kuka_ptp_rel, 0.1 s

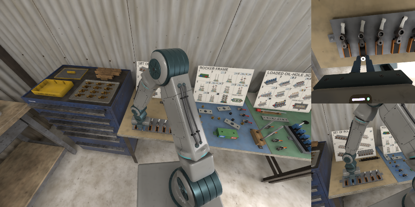R joints -17 38 16 123 -26 22 65, 420 207 37, 0 0 -100, -21 -98 0, 15. Torso joints 549. Base. Head -4 48. Camera 2 145 756, 67 -5 -74, -7 -100 0

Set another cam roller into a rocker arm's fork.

PTP_REL {A1 0.38, A2 0.36, A3 0.03, A4 -0.51, A5 -0.03, A6 0.18, A7 -0.41}
GRIP(11.2)
